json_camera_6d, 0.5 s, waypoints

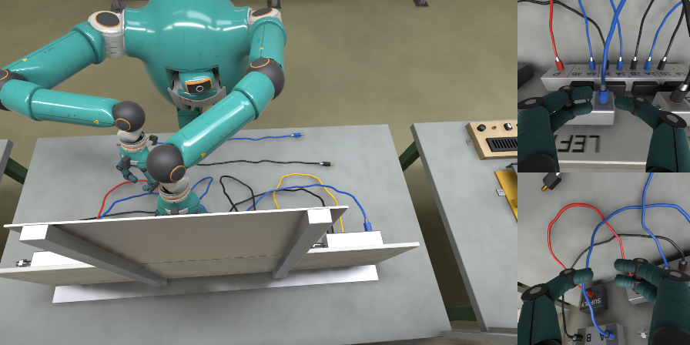R -336 34 851, -15 70 70, 93 34 -15, 26, tips 0 -22 130, 12 21 131, -12 22 131. L -176 136 722, -3 65 76, 100 1 4, 27, tips 0 23 130, 12 -22 131, -12 -22 131. Base. Camera 931, 3 -44 -90
{"right": {"position": [-0.336, 0.034, 0.851], "rotation": [0.345, -0.624, 0.701, 0.927, 0.345, -0.149], "gripper": 0.026, "thumb": [0.000, -0.022, 0.130], "index": [0.012, 0.021, 0.131], "middle": [-0.012, 0.022, 0.131]}, "left": {"position": [-0.176, 0.136, 0.722], "rotation": [-0.018, -0.761, 0.648, 0.999, 0.007, 0.036], "gripper": 0.027, "thumb": [0.000, 0.023, 0.130], "index": [0.012, -0.022, 0.131], "middle": [-0.012, -0.022, 0.131]}, "base": [0.000, 0.000, 0.000]}

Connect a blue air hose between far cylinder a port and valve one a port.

{"right": {"position": [-0.384, 0.017, 0.883], "rotation": [0.681, -0.414, 0.604, 0.681, 0.663, -0.313], "gripper": 0.027, "thumb": [0.000, -0.022, 0.130], "index": [0.012, 0.021, 0.131], "middle": [-0.012, 0.022, 0.130]}, "left": {"position": [-0.116, 0.041, 0.749], "rotation": [-0.381, -0.687, 0.620, 0.921, -0.341, 0.188], "gripper": 0.027, "thumb": [0.000, 0.023, 0.130], "index": [0.012, -0.022, 0.131], "middle": [-0.012, -0.022, 0.130]}, "base": [0.000, 0.000, 0.000]}
